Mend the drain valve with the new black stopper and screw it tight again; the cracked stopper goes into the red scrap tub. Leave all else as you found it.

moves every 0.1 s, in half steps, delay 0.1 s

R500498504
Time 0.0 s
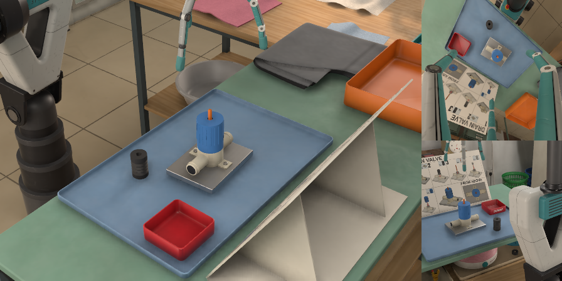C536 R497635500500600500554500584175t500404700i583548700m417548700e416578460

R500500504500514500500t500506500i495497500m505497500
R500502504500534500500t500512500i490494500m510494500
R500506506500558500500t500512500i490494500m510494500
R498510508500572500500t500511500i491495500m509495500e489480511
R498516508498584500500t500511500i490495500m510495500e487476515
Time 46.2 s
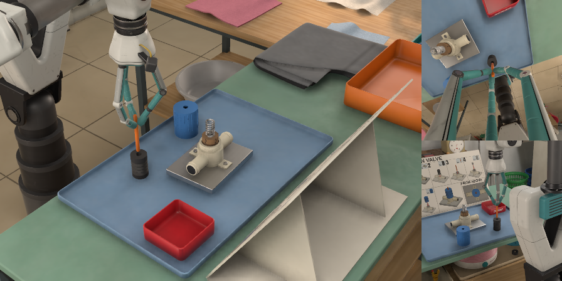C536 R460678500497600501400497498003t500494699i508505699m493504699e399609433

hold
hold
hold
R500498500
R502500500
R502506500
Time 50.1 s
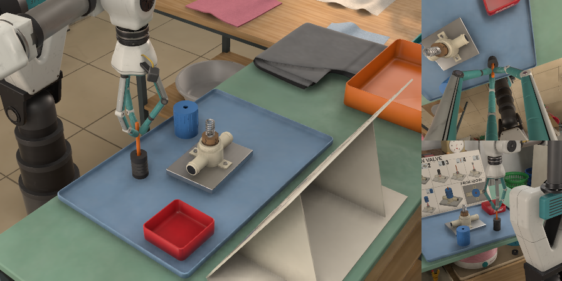C536 R461684500497600501400497498003t500494699i509505699m494504700e401613432

R498514504
R498514504
R500510504
hold
hold
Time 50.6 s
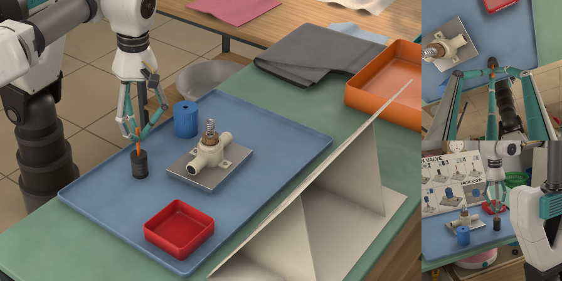C536 R461687500497600501400497498003t500494699i509505699m494504700e401615432

Ri491496497m507498497
hold
hold
Rt500502500i495498499m503499499
R500496502t500501500i500499500m500500501
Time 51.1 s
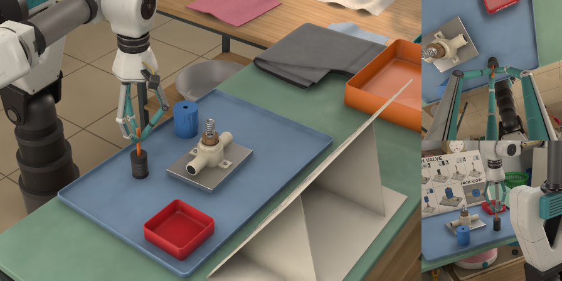C536 R461687500497600501400497498003t500494699i509505699m493504699e402615432

Rt500499500i501500500m499501500
R500494502t500498500i501501500m499501500
R500494502t500497500i502501500m498501500
R500488504t500497500m498502500
R498474504t500490500i507504500m492505500
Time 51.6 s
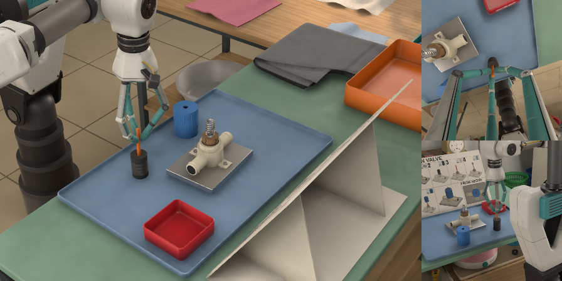C536 R461686500497600501400497498009t500491700i511507699m491505700e401615432

R500456504t500487500i510506500m490506500e490474503
R506432504t500490500i507504500
R518420507
R549432513i499500500
R581456521500500500500
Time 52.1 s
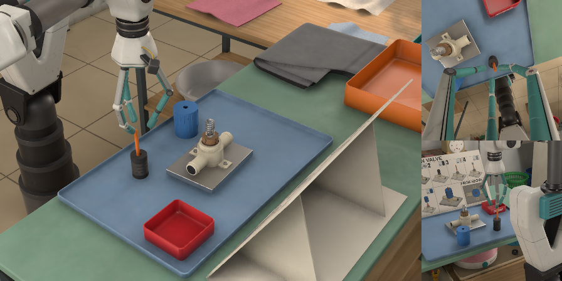C536 R462675500498600501400498498032t500478700i520512699m481511700e402608434

R611482527e582490541
R628494530500500498500
R632500530
R624506530498500496500
R599526522
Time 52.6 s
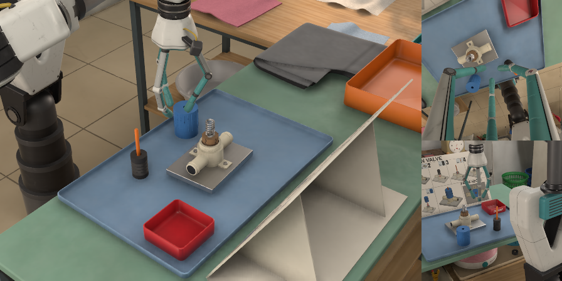C536 R485672505497600501400497498032t500478700i519512699m481512700e421607445

R567546516
R535562510498500496500e522530505
R514560505
R502546502
R498528502
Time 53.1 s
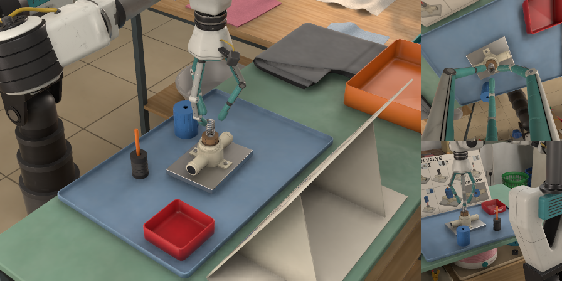C536 R497683507499600500400499498032t500478700i519512699m481512700e428612448

hold
R500504504500500498500
hold
hold
hold
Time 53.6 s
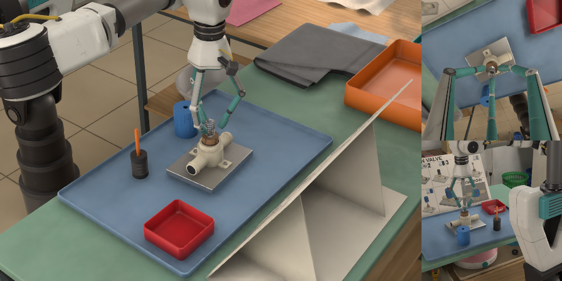C536 R497685507500600500400500498032t500478700i519512699m481512700e428613447

Rt500503500i499499500m503498500
Rt500505500i497497500m505497500
Rt500505500m505497500
Rt500505500i496498501m505497500
Rt500505500i496498501m505497500
Rt500505500i496498500m505497500
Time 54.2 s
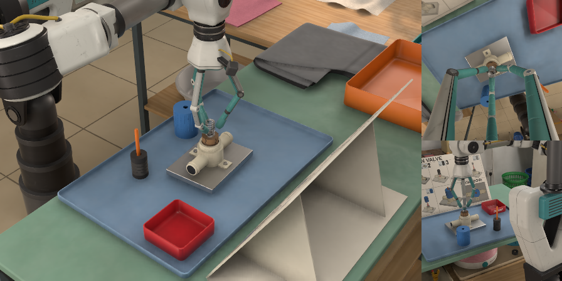C536 R497685507500600500400500498019t500485700i515509700m487508700e428613447

Rt500501500i498499500m501499500
Rt500504498i493496497m506496497
Rt500508497i488493495m511493495
Rt500509497m512493495
Rm511494496
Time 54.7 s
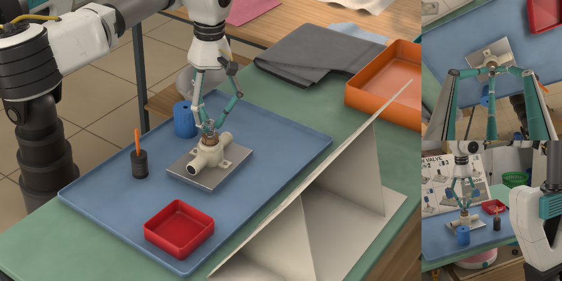C536 R497685507500600500400500498015t500487699i513507699m489506700e428613447

hold
hold
R498480502
R490460501
R464438496
R431430490
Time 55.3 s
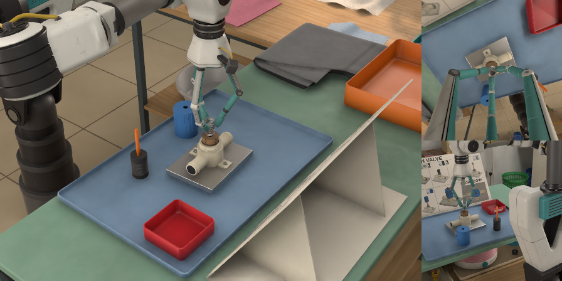C536 R496682507500600500400500498015t500487699i513507699m489506700e426611447

R397432482e420462459
R377442476
R367448474
R369452474
R387460479
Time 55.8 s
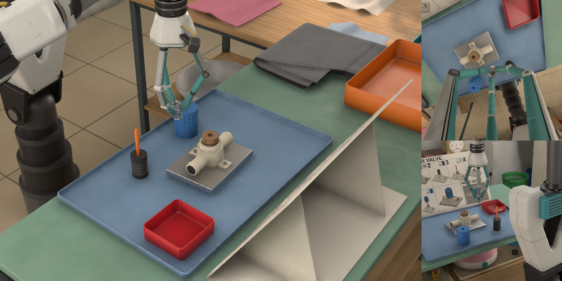C536 R475669503501600500400501498015t500487699i513507699m489506700e407605437

R411466484
R442478492i489495496m512495495
R470486496
R488494501
R496496502
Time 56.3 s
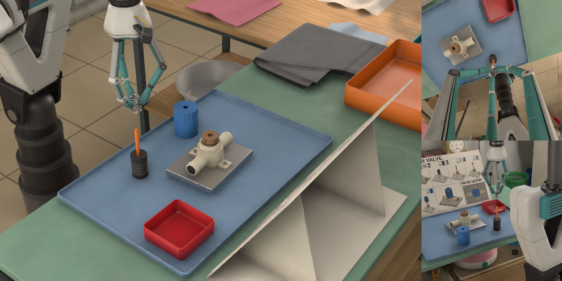C536 R460664499501600500400501498015t500487699i514508699m489507699e398604434

hold
hold
hold
R500514504e492504496
R502532504
R502544504
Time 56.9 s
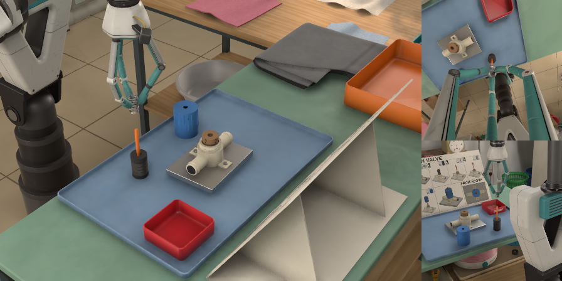C536 R460667499500600500400500498015t500487699i514508699m489507699e398604434

R502548502
R500544502
R500542502
R500542504
R500546504
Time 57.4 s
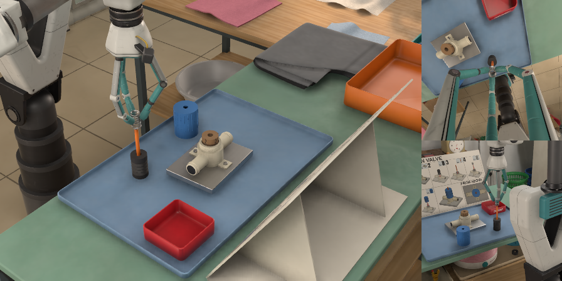C536 R460675499500600500400500498015t500487699i514508699m489507699e399609433

R500556504
R498564504e497534488
R498566504
R498556504
R500538504
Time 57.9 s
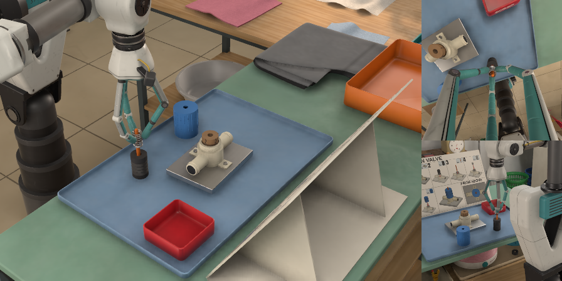C536 R460688499500600500400500498015t500487699i514508699m489507699e400615431

R500522502
R500510502
hold
hold
hold
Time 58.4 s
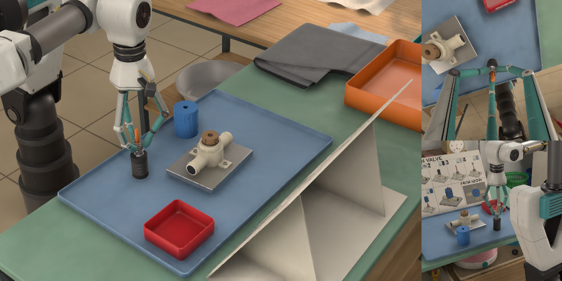C536 R460691499500600500400500498015t500487699i514508699m489507699e400617431

R500498504
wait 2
Rt500504499i494497498m505497498
R500496502t500499500i500500501m500500501
R500494502i501500500m499500500
Rt500498500i501501500m499501500
R500492504t500498500i502501499m499501499
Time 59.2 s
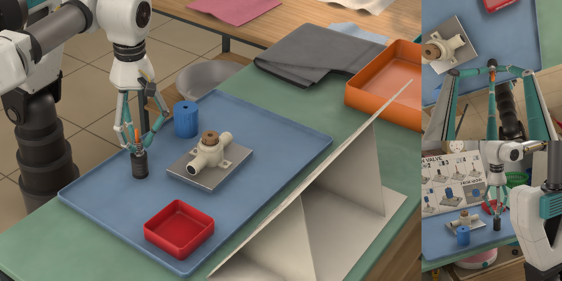C536 R460691499500600500400500498018t500485699i515509700m488508700e400617431

R500490504t500497500m498501500
R500476504t500492500i507504500m492504500
R498460502t500487500i511506500m487507500
R498434502i508505500
R502416504t500494500m494503500e489452509
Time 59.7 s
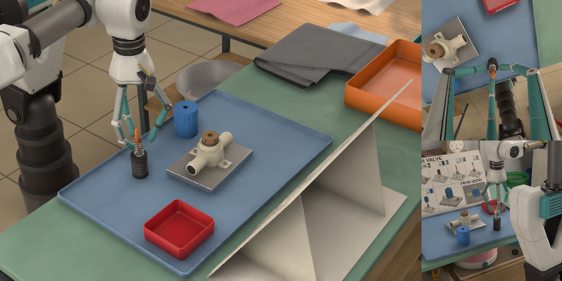C536 R460685499500600500400500498044t500472699i525514700m476514699e399615431

R518416507e503454514
R537432512
R565466518
R589496522
R609518527
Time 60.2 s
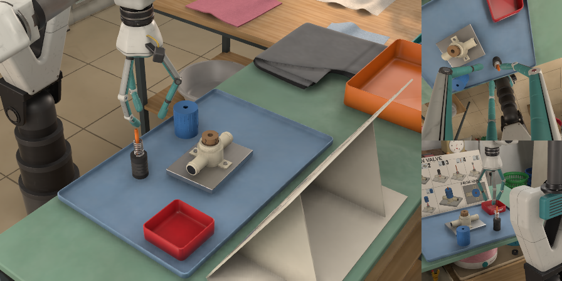C536 R471674502500600500400500498047t500470699i526515700m474515699e406608436

R619528527e594518542
R622532530e589516546
R617536527
R593546524
R565558516
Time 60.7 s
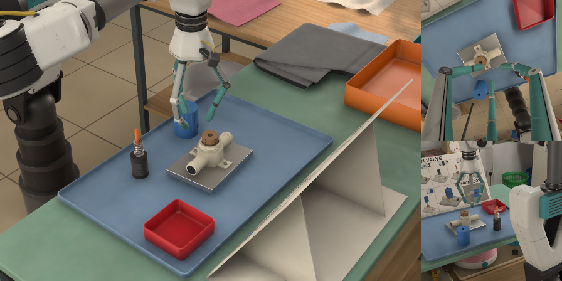C536 R494682507499600500400499498047t500470699i526515700m474515699e425611445

R536562508
R514558505
R504542504
R500526504
R500512502
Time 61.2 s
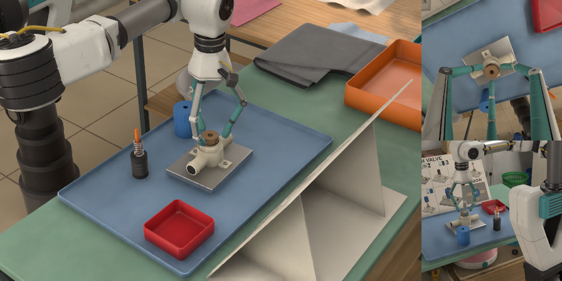C536 R497692507500600500400500498047t500470699i526515700m474515699e428618446

hold
hold
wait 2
Rt500505500i496497500m504497500
hold
Rt500505500i496497500m504498500
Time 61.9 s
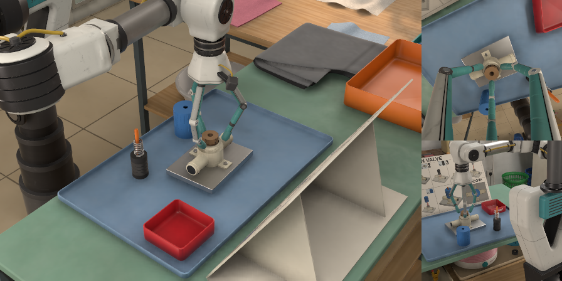C536 R497693507500600500400500498042t500473699i524514699m476513699e428618446

Rt500505500i496498500m504498500
Rt500505500i496498500m504498500
Rt500505500i496498500m504498500
Rt500501499i498499499m502499499
Rt500506498i492495497m508495497
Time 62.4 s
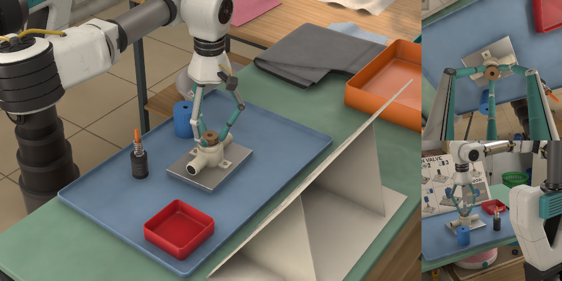C536 R497693507500600500400500498032t500479700i520511700m480512700e428618446

Rt500511497i485491495m515491495
Rt500514496i482490494m518490494
Ri483490494
hold
hold
